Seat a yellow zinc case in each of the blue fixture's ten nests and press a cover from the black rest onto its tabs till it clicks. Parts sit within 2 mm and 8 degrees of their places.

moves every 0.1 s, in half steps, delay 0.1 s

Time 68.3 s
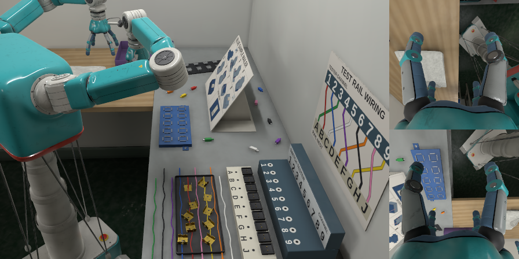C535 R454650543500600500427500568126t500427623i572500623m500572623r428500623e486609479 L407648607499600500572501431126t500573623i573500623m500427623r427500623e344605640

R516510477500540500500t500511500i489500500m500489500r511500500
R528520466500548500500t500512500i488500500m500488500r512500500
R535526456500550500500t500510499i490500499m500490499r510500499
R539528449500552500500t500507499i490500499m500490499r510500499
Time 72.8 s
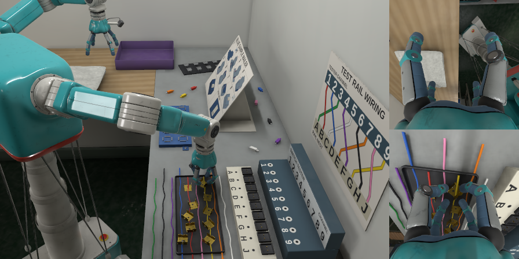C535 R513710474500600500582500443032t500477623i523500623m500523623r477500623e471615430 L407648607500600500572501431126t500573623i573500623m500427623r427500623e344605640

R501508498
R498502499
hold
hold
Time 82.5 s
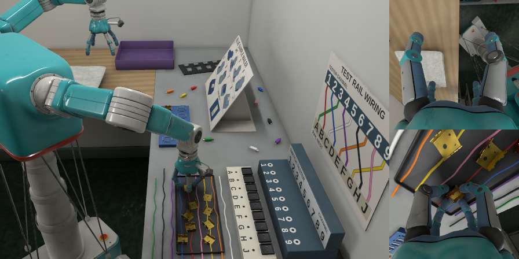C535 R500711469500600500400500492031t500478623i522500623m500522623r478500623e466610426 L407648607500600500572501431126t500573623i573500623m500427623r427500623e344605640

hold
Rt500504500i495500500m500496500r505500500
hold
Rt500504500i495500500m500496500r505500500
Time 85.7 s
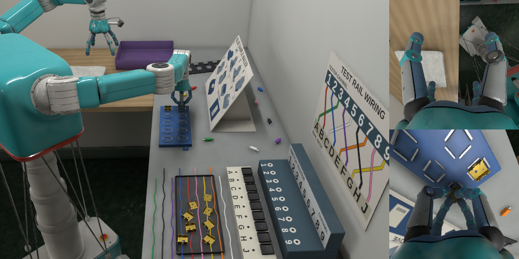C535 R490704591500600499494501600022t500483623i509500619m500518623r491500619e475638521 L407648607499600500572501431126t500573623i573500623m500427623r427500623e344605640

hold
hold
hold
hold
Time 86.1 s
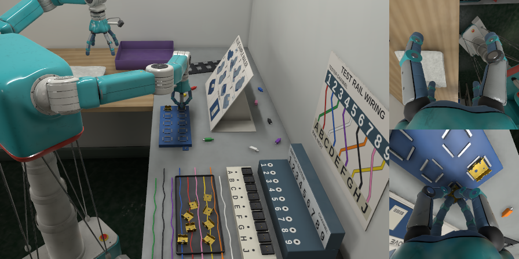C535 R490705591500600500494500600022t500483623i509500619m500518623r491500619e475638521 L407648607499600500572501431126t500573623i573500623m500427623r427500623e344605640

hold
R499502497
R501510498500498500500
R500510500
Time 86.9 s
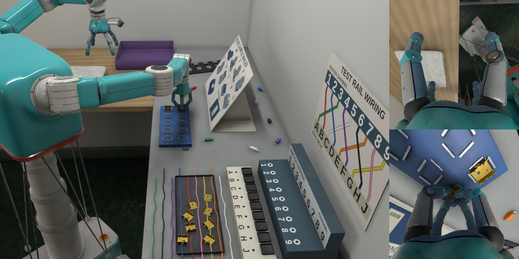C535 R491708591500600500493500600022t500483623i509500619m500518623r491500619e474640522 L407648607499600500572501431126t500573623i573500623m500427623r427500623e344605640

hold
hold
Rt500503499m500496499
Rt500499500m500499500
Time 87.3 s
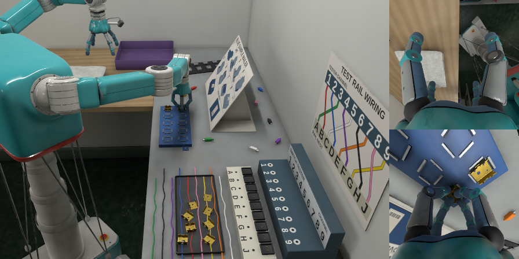C535 R491708591500600500493500600022t500482623i509500619m500518623r491500619e474640521 L407648607499600500572501431126t500573623i573500623m500427623r427500623e344605640

Rt500498500i502500500m500501500r498500500
Rt500497500i503500500m500503500r497500500
Rt500497500i505500501m500504500r495500501
hold
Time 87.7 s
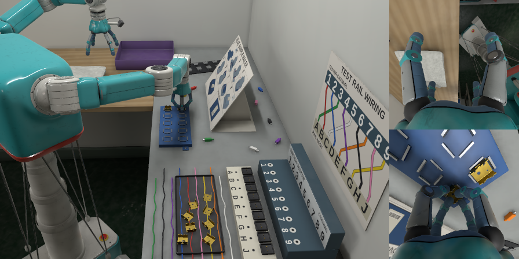C535 R491709591500600500493500600028t500479623i512500619m500520623r488500619e474640521 L407648607499600500572501431126t500573623i573500623m500427623r427500623e344605640

Ri507500502r493500502
Rt500499500i507500502r493500502
R499490497i507500502r493500502
R499478497i505500502r495500502
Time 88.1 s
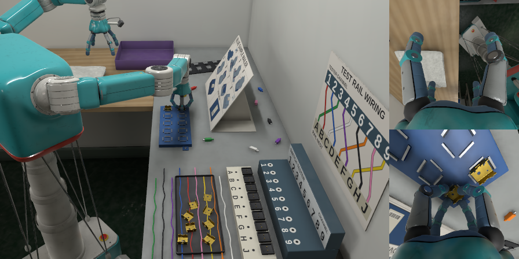C535 R491709591500600500493500600031t500478623i518500621m500522623r482500621e474640521 L407648607499600500572501431126t500573623i573500623m500427623r427500623e344605640

R502470482500494500500
R506472456500482500500i502500501r498500501e530474448
R512478426500474500500e542474420
R516488402500470500500e544478402
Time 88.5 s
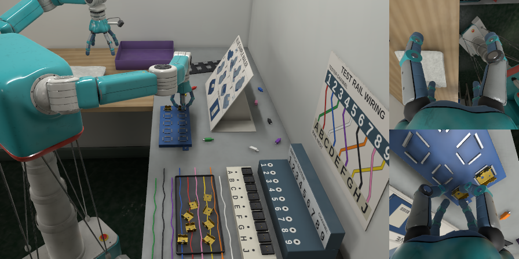C535 R493703582501600500481500598032t500477623i522500623m500522623r478500623e481635511 L407648607500600500572500431126t500573623i573500623m500427623r427500623e344605640

R519496387500468500500
R519496380500468500500
R519498375499466502500
R521496376499464502500
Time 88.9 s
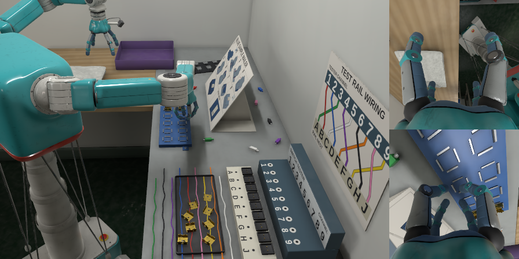C535 R497703556501600500457500590032t500477623i522500623m500522623r478500623e488632485 L407648607499600500572500431126t500573623i573500623m500427623r427500623e344605640

R520496378499462502500
R520498378500462500500
R520498378500462500500
R520496378500462500500
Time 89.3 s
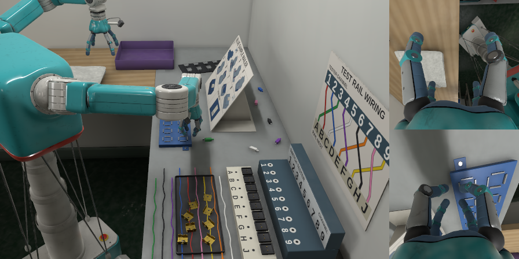C535 R503703529501600500433500574032t500477623i522500623m500522623r478500623e487627461 L407648607499600500572501431126t500573623i573500623m500427623r427500623e344605640

R520496378499462502500
R520496378499462502500
R520498378500462500500
R520498378500464500500
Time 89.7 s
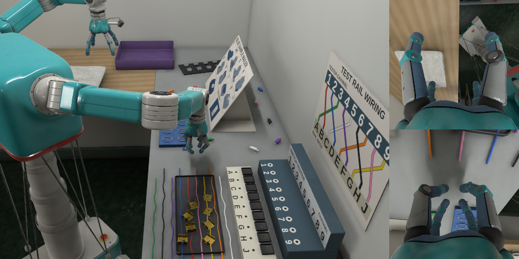C535 R508703502500600500415500552032t500477623i522500623m500522623r478500623e479620441 L407648607499600500572501431126t500573623i573500623m500427623r427500623e344605640

R521496376500464500500
R521496379500464500500
R521498384500466500500
R519498390500468500500
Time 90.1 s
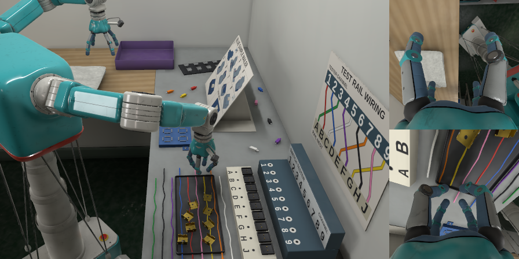C535 R513703475500600500404500528032t500477623i522500623m500522623r478500623e470612429 L407648607499600500572501431126t500573623i573500623m500427623r427500623e344605640

R516502405500472500500
R512510426500476500500
R507516454500484500500
R502516479
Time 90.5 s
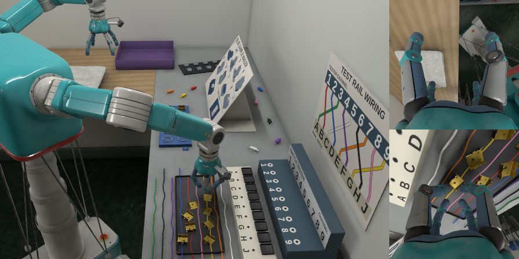C535 R516705459500600500401500511032t500477623i522500623m500522623r478500623e466610426 L407648607500600500572501431126t500573623i573500623m500427623r427500623e344605640

R499510494
hold
R500500500
hold
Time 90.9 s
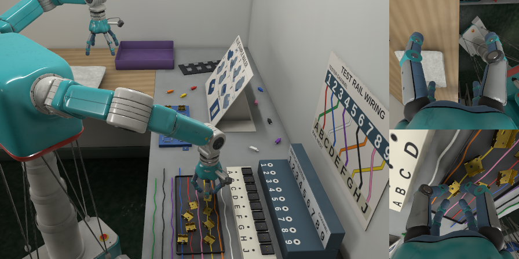C535 R516707458500600500401500510032t500477623i522500623m500522623r478500623e466610426 L407648607500600500572501431126t500573623i573500623m500427623r427500623e344605640

hold
hold
R499510497500498500500
R499522497
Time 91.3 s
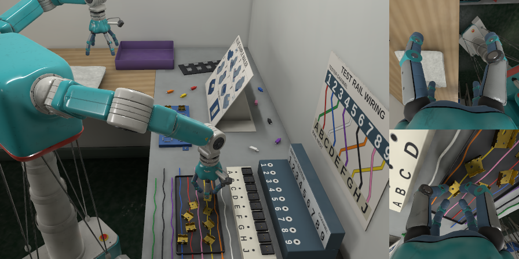C535 R516708458500600500400500510032t500477623i522500623m500522623r478500623e467611426 L407648607500600500572501431126t500573623i573500623m500427623r427500623e344605640

R499522497
R498512499
hold
hold
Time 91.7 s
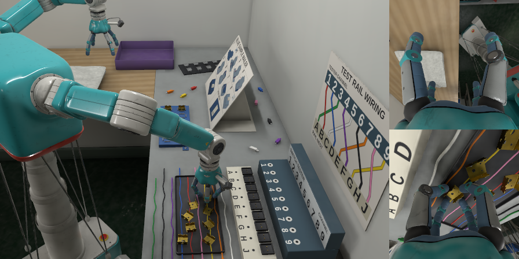C535 R516712458500600500400500510032t500477623i522500623m500522623r478500623e468612427 L407648607499600500572501431126t500573623i573500623m500427623r427500623e344605640

hold
Rt500505500i496500500m500496500r504500500
Ri495500500m500495500r505500500
R498498499t500505500i495500500m500495500r505500500
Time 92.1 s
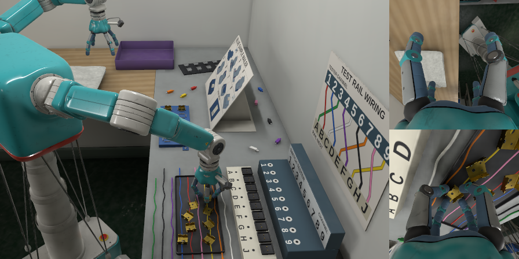C535 R516711458500600500400500510026t500481623i520500623m500520623r480500623e468612427 L407648607499600500572501431126t500573623i573500623m500427623r427500623e344605640

Rt500501499i498500499m500498499r502500499
Rt500505498i494500497m500493497r506500497
Rt500506497i493500497m500491496r507500497
R500496500
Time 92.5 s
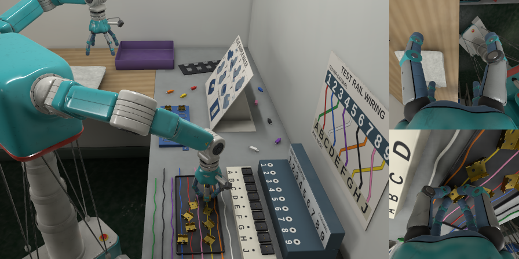C535 R516712458500600500400500510022t500483623i514500621m500518623r486500621e468612427 L407648607499600500572501431126t500573623i573500623m500427623r427500623e344605640

R500484500t500506498
R498470503500502500500
R492456519500514500500
R485452540500526500500
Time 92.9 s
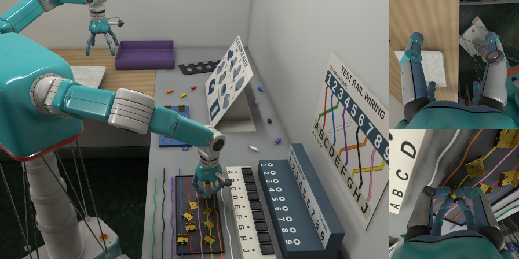C535 R515706460500600500401500514022t500483623i511500620m500518623r489500620e466610426 L407648607499600500572501431126t500573623i573500623m500427623r427500623e344605640

R474468574500532500500
R467486603500534500500
R462496617500536500500
R460498620500540500500e541530542
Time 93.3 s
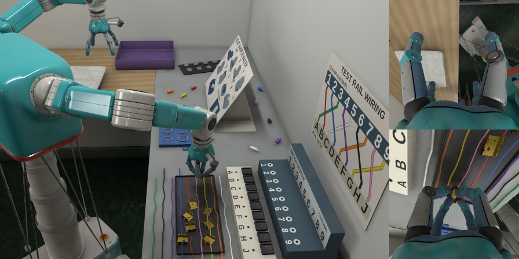C535 R508702481500600500408500539022t500483623i511500620m500518623r489500620e470613430 L407648607499600500572501431126t500573623i573500623m500427623r427500623e344605640

R460498620500540500500e545528552
R460496623500542500500
R460498620499544502500
R460498620502542501500
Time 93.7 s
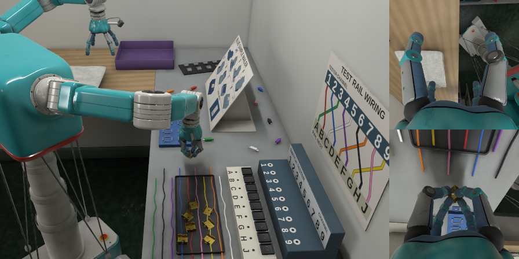C535 R499702507500600499424500565022t500483623i511500620m500518623r489500620e480620443 L407648607500600500572501431126t500573623i573500623m500427623r427500623e344605640

R460498620502542501500
R460498620500544500500
R459498622500542500500
R459498622500542500500
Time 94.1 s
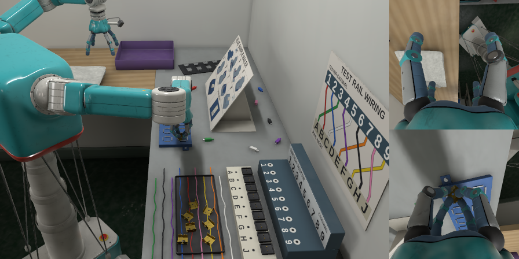C535 R490702535499600500449500586022t500483623i511500620m500518623r489500620e487628465 L407648607500600500572501431126t500573623i573500623m500427623r427500623e344605640

R460498620501540498500e510522618
R460496620501538498500
R463496612500538500500
R463498605500536500500
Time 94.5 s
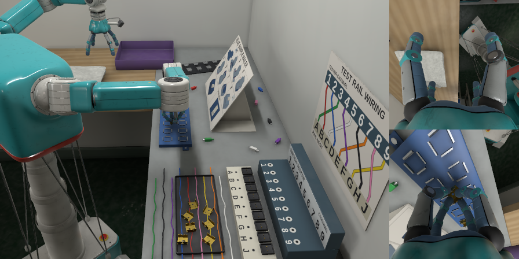C535 R481702561500600500477500597022t500483623i511500620m500518623r489500620e487633490 L407648607499600500572501431126t500573623i573500623m500427623r427500623e344605639

R469504585501530498500
R477508562503522499500
R486512534503512499500
R497512512
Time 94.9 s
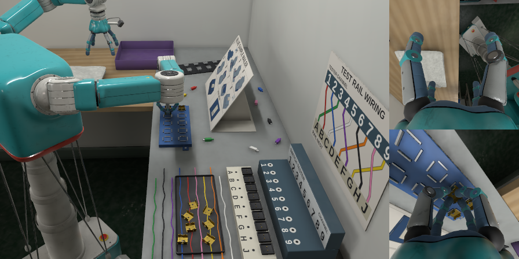C535 R476704576500600500494500600022t500483623i511500620m500518623r489500620e483636504 L407648607500600500572501431126t500573623i573500623m500427623r427500623e344605640

R499508502500500500500
hold
hold
hold
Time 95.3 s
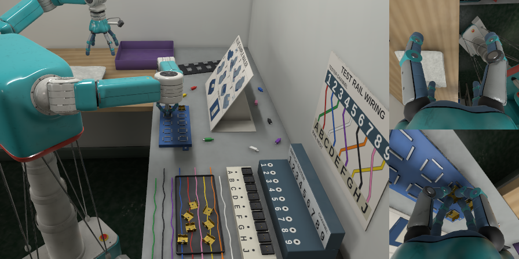C535 R476705576500600500494500600022t500483623i511500620m500518623r489500620e483637505 L407648607499600500572501431126t500573623i573500623m500427623r427500623e344605640

hold
hold
R499502497
R499506497
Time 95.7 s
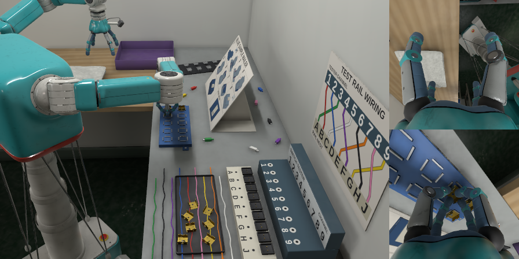C535 R476706576500600500494500600022t500483623i511500620m500518623r489500620e483638505 L407648607499600500572501431126t500573623i573500623m500427623r427500623e344605640

R499508497
R497508498
R497506498
R498502499
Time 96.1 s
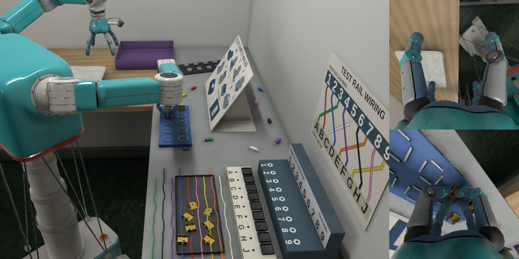C535 R476708576500600500494500600022t500483623i511500620m500518623r489500620e483639505 L407648607499600500572501431126t500573623i573500623m500427623r427500623e344605640

hold
hold
Rt500505498m500494498
Rt500502499m500498499
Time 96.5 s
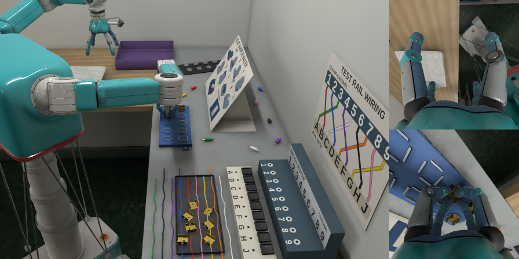C535 R476708576500600500494500600022t500483623i511500620m500518623r489500620e483639505 L407648607499600500572501431126t500573623i573500623m500427623r427500623e344605640

Rt500499500i501500500m500501500r499500500
Rt500498500i502500500m500502500r498500500
Rt500496500i504500500m500503500r496500500
Rt500496500i505500501m500504500r495500501
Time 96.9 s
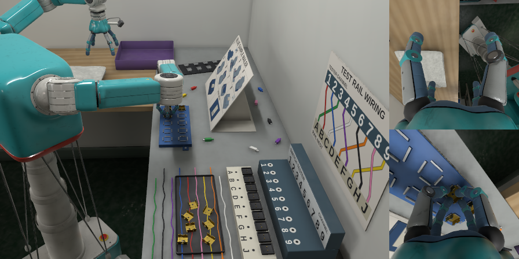C535 R476708576500600500494500600026t500481623i512500620m500520623r488500620e483639505 L407648607499600500572501431126t500573623i573500623m500427623r427500623e344605640

Ri506500501m500502500r494500501
Ri506500502r494500502
R498496499i506500502r494500502
R499484497
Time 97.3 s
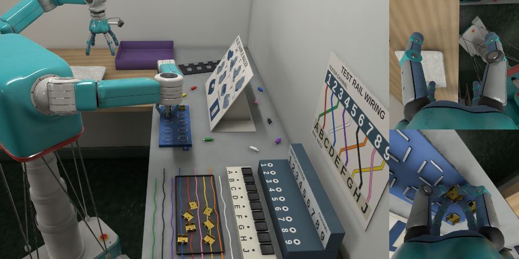C535 R476708576500600500494500600032t500478623i518500621m500523623r482500621e483639505 L407648607499600500572501431126t500573623i573500623m500427623r427500623e344605640

R500472490500496500500i503500501r497500501
R505470465500482500500e512474467
R513476434500468500500
R520486403500458500500
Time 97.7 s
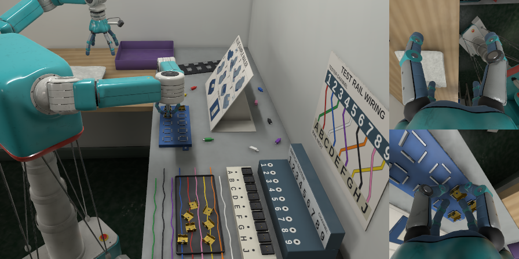C535 R477703568500600500481500598032t500477623i522500623m500523623r478500623e486634497 L407648607500600500572500431126t500573623i573500623m500427623r427500623e344605640

R524494383500454500500
R526496375500452500500
R526496373500450500500
R524496371500448500500
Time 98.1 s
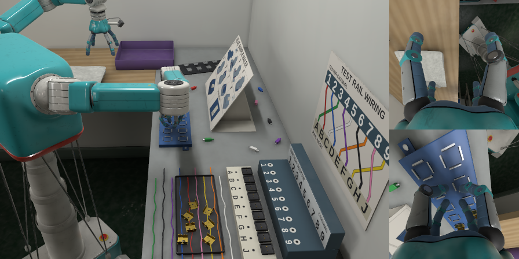C535 R483703545500600500451500587032t500477623i522500623m500523623r478500623e488631478 L407648607499600500572501431126t500573623i573500623m500427623r427500623e344605640

R524498371499448502500
R526498373499446502500
R526498373500446500500
R526498373500446500500
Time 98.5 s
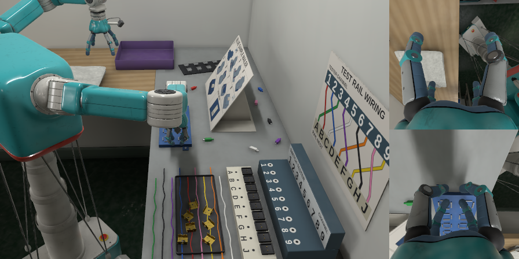C535 R490703513500600500417500556032t500477623i522500623m500523623r478500623e481622446 L407648607499600500572501431126t500573623i573500623m500427623r427500623e344605640

R526496373500444500500
R526496373500444500500
R526498373500446500500
R526498373500448500500
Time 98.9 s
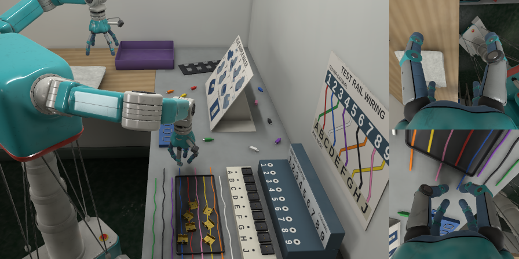C535 R496702489500600501403500523032t500477623i522500623m500523623r478500623e472614432 L407648607499600500572501431126t500573623i573500623m500427623r427500623e344605640

R526498373500450500500
R526496380500452500500
R523498388498454499500e462478477
R518508409498460499500e477492484
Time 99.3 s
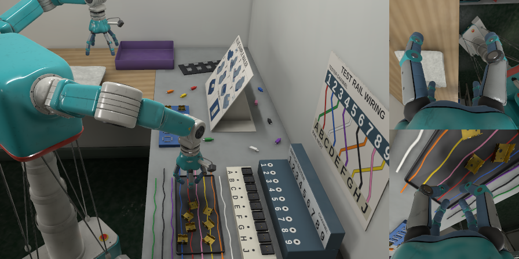C535 R502703458500600500402500482032t500477623i522500623m500523623r478500623e459604422 L407648607499600500572501431126t500573623i573500623m500427623r427500623e344605640

R513514434500468500500
R509518462500482500500
R502516487
R498508499
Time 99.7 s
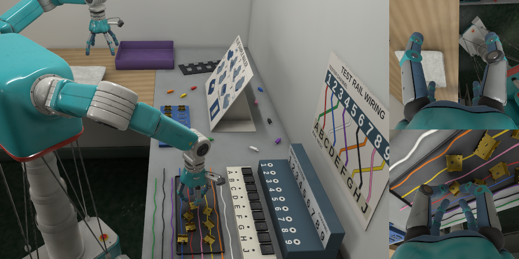C535 R505707449500600500405500468032t500477623i522500623m500523623r478500623e458604421 L407648607500600500572501431126t500573623i573500623m500427623r427500623e344605640

hold
hold
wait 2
R498512499500498500500
R498524499
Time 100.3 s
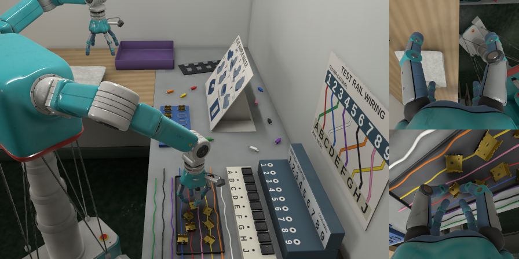C535 R505707449500600500405500468032t500477623i522500623m500523623r478500623e459605421 L407648607500600500572501431126t500573623i573500623m500427623r427500623e344605640

R498520499500498500500
R498510499
R498504499
hold
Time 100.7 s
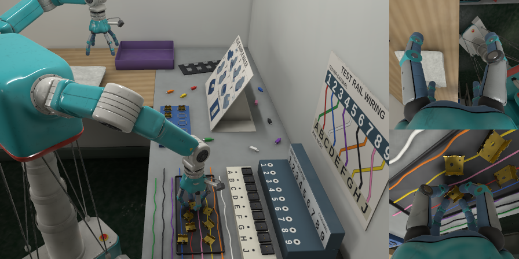C535 R504712449500600500406500466032t500477623i522500623m500523623r478500623e460606422 L407648607500600500572501431126t500573623i573500623m500427623r427500623e344605640

hold
hold
Rt500506500i496500501m500495500r504500501
hold
Rt500506500i495500500m500495500r505500500
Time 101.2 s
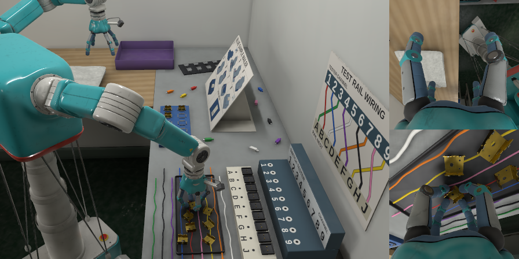C535 R504712449500600500406500466025t500482624i520500624m500520623r480500624e461606422 L407648607500600500572501431126t500573623i573500623m500427623r427500623e344605640

Rt500502499i497500499m500497499r503500499
Rt500505497i493500496m500492496r507500496
Rt500506496i493500496m500491495r507500496
R500490500t500507497i493500497m500491496r507500497
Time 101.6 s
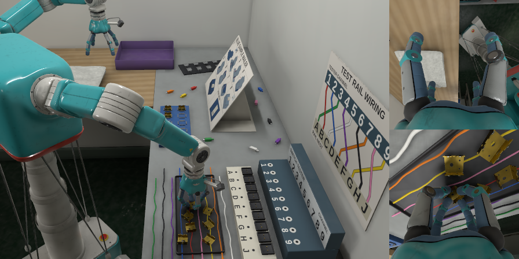C535 R504712449500600500406500467022t500483623i513500621m500518623r487500621e460606422 L407648607499600500572501431126t500573623i573500623m500427623r427500623e344605640

R500476500i496500499r504500499
R497462512500510500500t500506498i498500500r502500500
R495452533500526500500
R493458563500538500500
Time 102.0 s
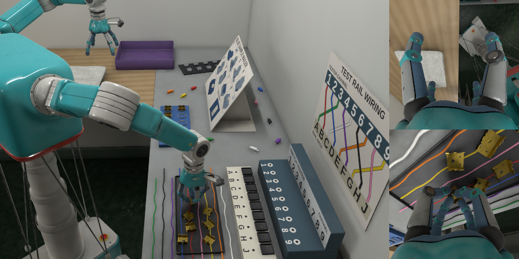C535 R504704453500600500403500475022t500483623i510500620m500518623r490500620e458604421 L407648607499600500572501431126t500573623i573500623m500427623r427500623e344605640

R490478600500544500500
R489492620500548500500
R489498628500550500500
R487498629500552500500
